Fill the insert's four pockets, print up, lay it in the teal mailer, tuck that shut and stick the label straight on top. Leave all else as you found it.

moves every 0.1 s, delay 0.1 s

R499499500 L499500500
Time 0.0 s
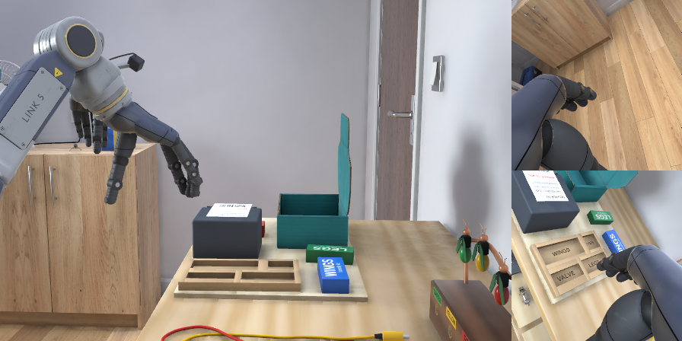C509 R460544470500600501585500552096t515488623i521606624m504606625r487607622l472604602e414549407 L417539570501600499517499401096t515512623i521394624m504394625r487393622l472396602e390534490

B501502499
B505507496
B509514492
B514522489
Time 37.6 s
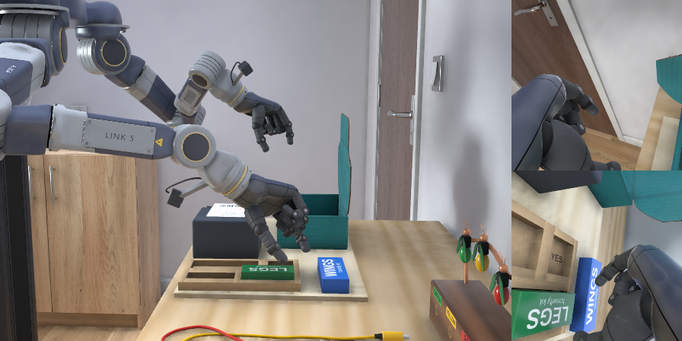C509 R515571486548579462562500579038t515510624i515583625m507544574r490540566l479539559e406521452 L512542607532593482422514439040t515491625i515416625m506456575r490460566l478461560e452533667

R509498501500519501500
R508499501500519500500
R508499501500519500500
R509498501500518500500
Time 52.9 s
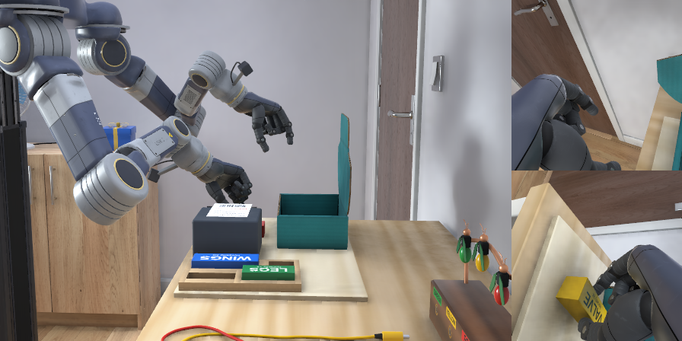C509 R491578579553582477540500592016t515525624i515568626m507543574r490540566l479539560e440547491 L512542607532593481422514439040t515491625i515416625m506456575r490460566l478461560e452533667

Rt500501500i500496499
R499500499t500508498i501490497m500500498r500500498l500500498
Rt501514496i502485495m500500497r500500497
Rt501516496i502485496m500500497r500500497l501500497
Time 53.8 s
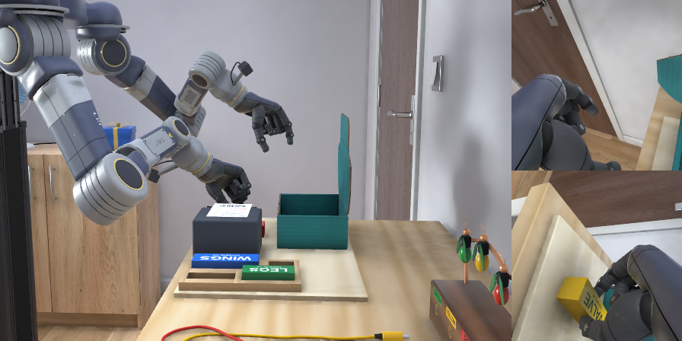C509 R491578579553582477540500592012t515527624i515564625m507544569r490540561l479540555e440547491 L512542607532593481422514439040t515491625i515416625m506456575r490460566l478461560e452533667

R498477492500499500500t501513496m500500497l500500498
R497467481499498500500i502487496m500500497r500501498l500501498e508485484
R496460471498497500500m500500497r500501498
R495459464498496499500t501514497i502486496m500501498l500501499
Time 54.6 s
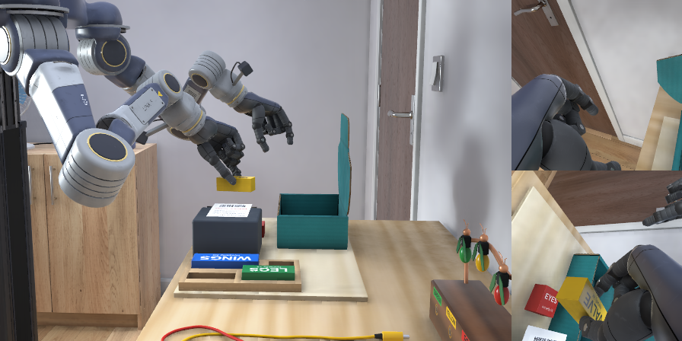C509 R488553557556580479532502595013t515527624i515564625m507545563r490542556l478542551e438535471 L513542607532593481422514439040t515491625i515416625m506456575r490460566l478461560e452533667

R492494446498494499500
R492498445498494500500
R492500445498494500500
R493501445498494499500
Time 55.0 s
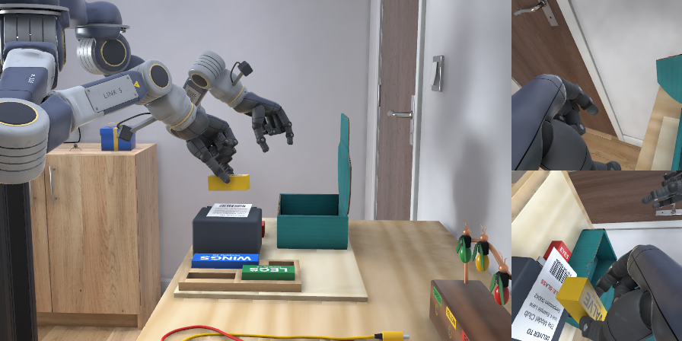C509 R485549534559579483522505597013t515527624i515564625m507545563r490542556l478542551e412521452 L512542607532593481422514439040t515491625i515416625m506456575r490460566l478461560e452533667

R493504446498494499500
R493510447498494499500e452480502
R493517450498495499500e460499509
R494524454498495499500
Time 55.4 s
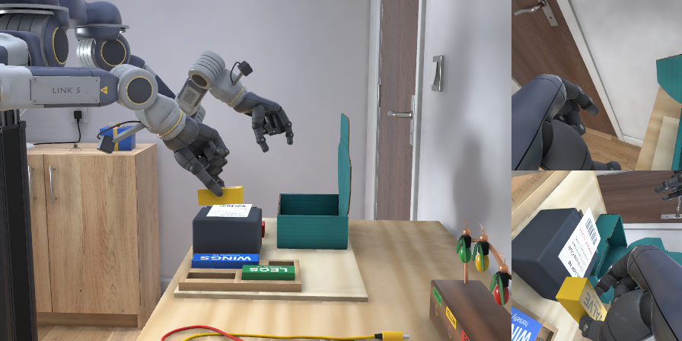C509 R483552509561578486514507599013t515527624i515564625m507545563r490542556l478542551e386507448 L512542607532593481422514439040t515491625i515416625m506456575r490460566l478461560e452533667

R494531458498495499500
R495533465498495499500
R495531472
R497524482499498500500
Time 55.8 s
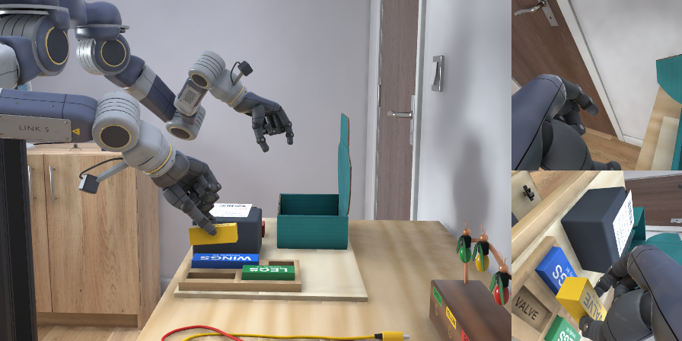C509 R481565490564576488507509599013t515527624i515564625m507545563r490542556l478542551e375515454 L512542607532593482422514439040t515491625i515416625m506457575r490460566l478461560e452533667

R498517492e501505502
R499508498
R499501500
hold
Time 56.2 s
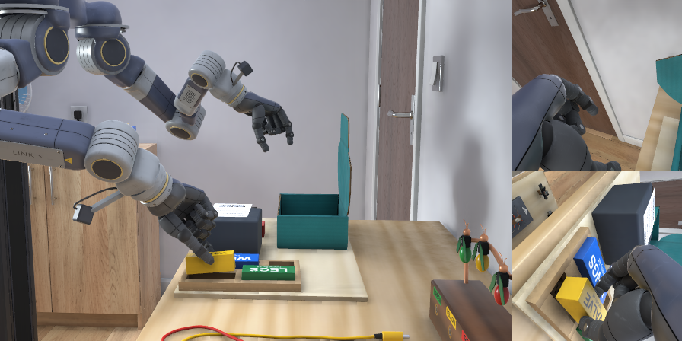C509 R480573485564576489505510599013t515527624i515564625m507545563r490542556l478542551e374518456 L512542607532593482422514439040t515491625i515416625m506456575r490460566l478461560e452533667

hold
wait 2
R499499502
hold
hold
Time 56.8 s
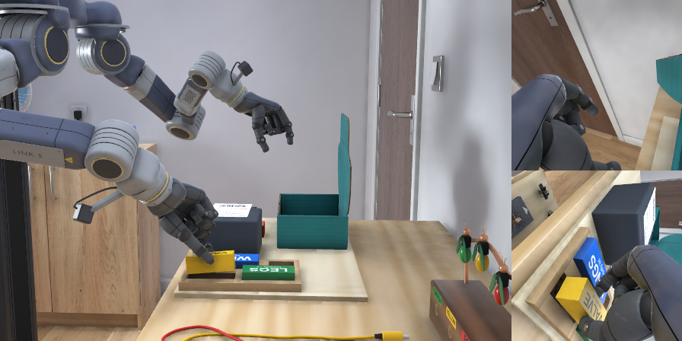C509 R480573485564576489505510599013t515527624i515564625m507545563r490542556l478542551e374518456 L512542607532593482422514439040t515491625i515416625m506456575r490460566l478461560e452533667

hold
R500501501
R500503502499500500500
R500504502
R499504501
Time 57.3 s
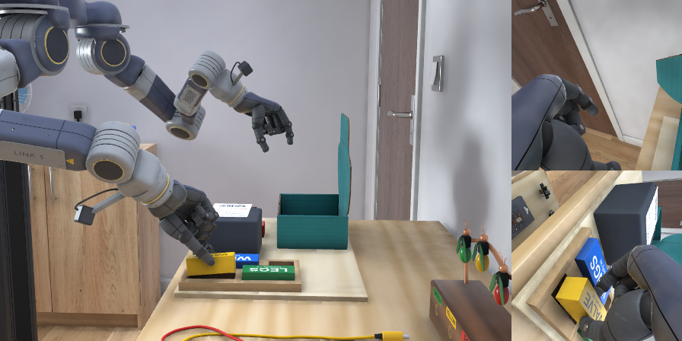C509 R480574486564576488505511599013t515527624i515564625m507545563r490542556l478542551e374518456 L512542607532593482422514439040t515491625i515416625m506456575r490460566l478461560e452533667

R498502502
R497500502501500500500
R497501500506500500500e500500500
R498501497510499500500e500501500
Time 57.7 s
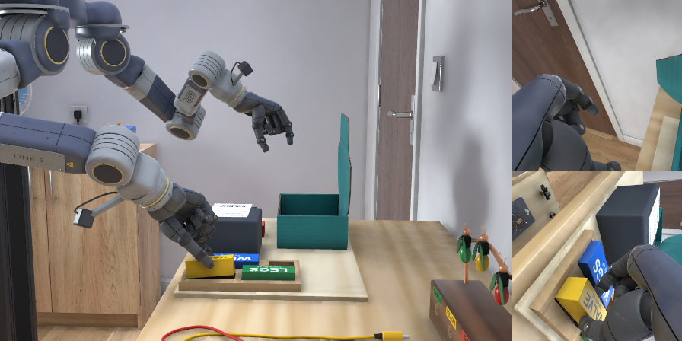C509 R480575486564577491505507600013t515527624i515564625m507545563r490542556l478542551e374519456 L512542607532593482422514439040t515491625i515416625m506456575r490460566l478461560e452533667

R500501497507499502500
R502501499503500504500
R502501500501500505500
R501502500500500505500
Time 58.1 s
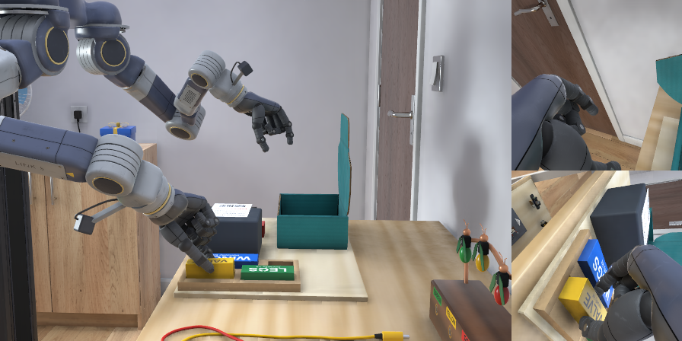C509 R480576485560580497504500600013t515527624i515564625m507545563r490542556l478542551e377518455 L512542607532593482422514439040t515491625i515416625m506456575r490460566l478461560e452533667

R500504501e508495495
R499504501500500501500t501512497i502489497
R499502500t500504499i501496499
Rt500499500i500501500
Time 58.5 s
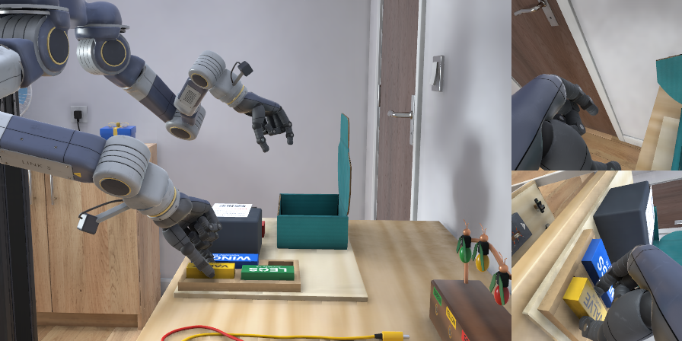C509 R480578485557582498504500600014t515526624i515565625m507545563r490542556l478542551e379517454 L512542607532593482422514439040t515491625i515416625m506456575r490460566l478461560e452533667

Rt500498500i500502500
Rt500497500i500503500
hold
Ri500502500
Ri500502500m500499505r500498503l500499504
Rm500500506r500498506l500499503
Rm499500506l501498506
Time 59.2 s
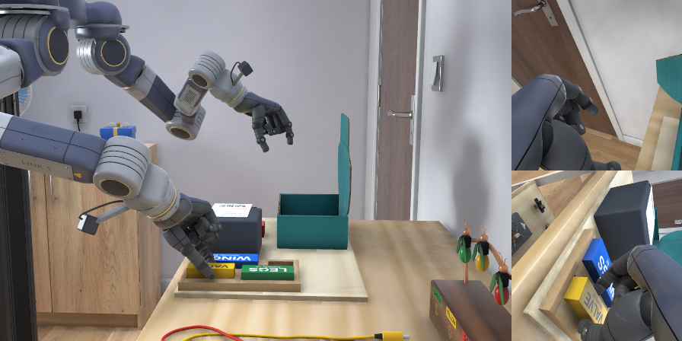C509 R480578485557582497504500600019t515523624i515569625m507544564r490542557l478541552e379517454 L512542607532593482422514439040t515491625i515416625m506456575r490460566l478461560e452533667

Rm499500506r500500502l501499504
Rm500500502r500500502l500500503
Rm500500502r500500502l500500502
Rm500500502
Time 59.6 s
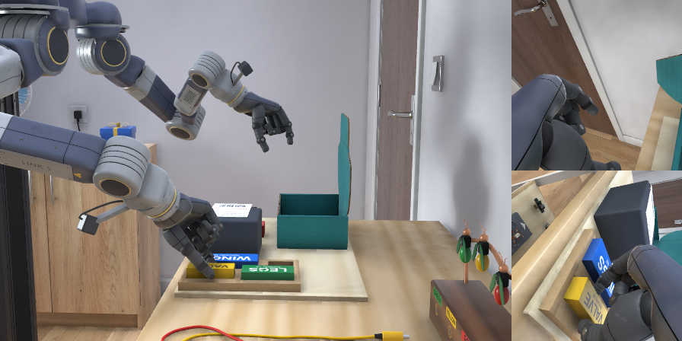C509 R480578485557582497504500600019t515523624i515570625m506544572r490540563l478540558e379517454 L512542607532593482422514439040t515491625i515416625m506456575r490460566l478461560e452533667

Rr500500502e499508504
Rm500500502r500500502l501500501e497516508
R499499501r500500502e497517509 Lt500497500i500502500
R499492501e499503502 L496504493500503499500t500495500i500504500m500500499l500500499
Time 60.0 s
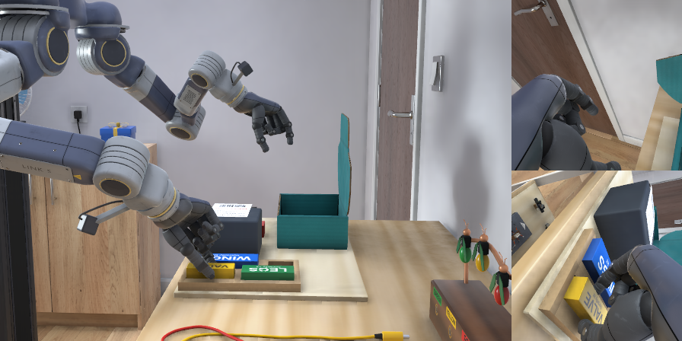C509 R480578485557582497504500600019t515523624i515570625m506544574r490540565l479539559e378521455 L512542607532593482422514439040t515491625i515416625m506456575r490460566l478461560e452533667

R499484501e500490495 L494510484498506499500t500498500i500501500
R501480500500503502500e501485492 L491515475496511499500t500495500i500505500
R502480498500507504500e503484492 L489519469495515499500t499500500i500501500l501500500
R503483498501511505500e504483492 L489519468494516499500t500501500
